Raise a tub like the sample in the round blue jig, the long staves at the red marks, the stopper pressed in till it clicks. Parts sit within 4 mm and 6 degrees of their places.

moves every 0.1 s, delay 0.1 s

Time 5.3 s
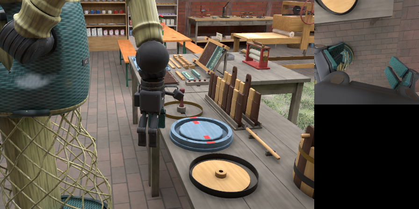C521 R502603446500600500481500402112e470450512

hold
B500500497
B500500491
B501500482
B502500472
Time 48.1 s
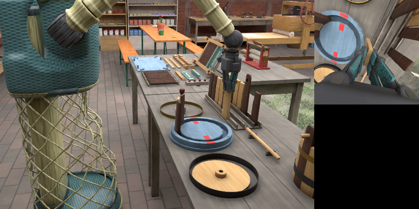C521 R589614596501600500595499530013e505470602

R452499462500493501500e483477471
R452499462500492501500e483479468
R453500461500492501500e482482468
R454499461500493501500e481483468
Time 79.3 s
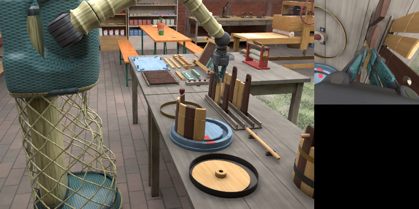C521 R595626677501600500598499518013e510492638

R500493500
R500489500
R500484500
R498481499500501500500
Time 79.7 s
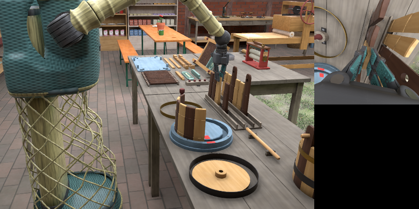C521 R595623677501600500598499518013e509490638

R492482489500505500500
R485487477500510500500
R479492467500515500500
R475495461500517501500e486474492
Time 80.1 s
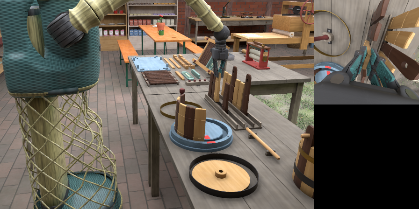C521 R592617672501600500599499511013e505482636

R471497456500520501500
R468497453499522501500
R466497449499523501500
R465497447500524501500
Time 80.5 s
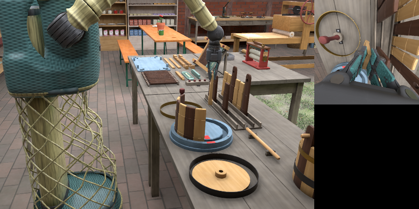C521 R579615653501600500598499481013e499470631

R465498446500524500500
R465498447499524501500
R466498449499523501500e486482489
R467498451499523501500
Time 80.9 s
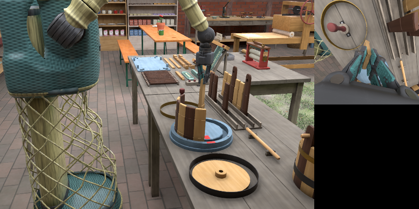C521 R563614630501600500585499447013e492459623

R470497455499521501500
R474497460499518501500
R480499468499514500500
R485501476499510500500
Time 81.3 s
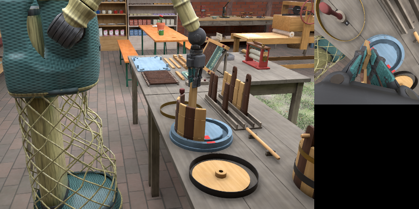C521 R550613610500600500564500423013e487453617

R491504486500507500500
R495506494
R498505498
R500502500
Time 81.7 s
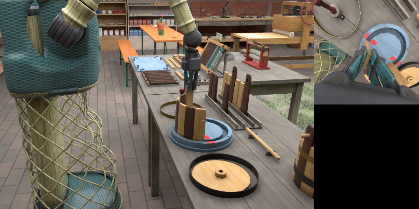C521 R545615603501600500555500416013e487452613

hold
hold
hold
R497503498
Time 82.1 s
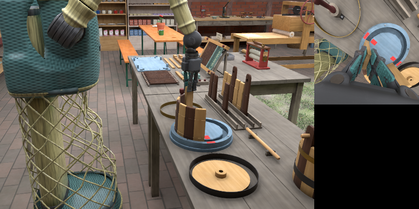C521 R545616603501600500555499417013e488453613

R495505496
R496507496
R497508498
R498509500
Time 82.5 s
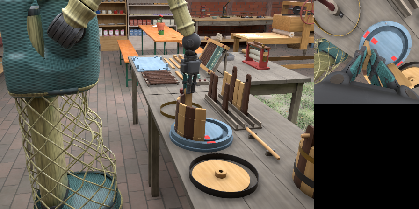C521 R543618602501600500555499417013e489453611

R498510501
R499510501
R499510500
R499508500
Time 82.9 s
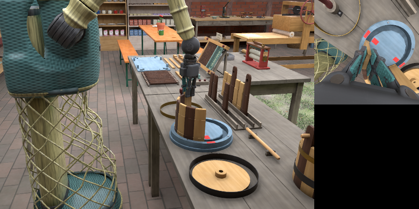C521 R543623602501600500555499417013e492456611

R499505500
hold
hold
R500501500
